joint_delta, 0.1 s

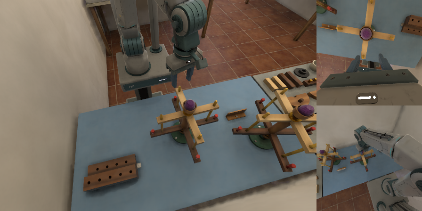R joints 4 3 26 111 -1 65 8, 426 145 391, 2 1 -100, 26 -97 0, 56. Torso joints 551. Base. Camera 767 -11 799, -53 9 -84, 24 97 -5

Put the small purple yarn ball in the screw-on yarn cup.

R501494499503503506496500
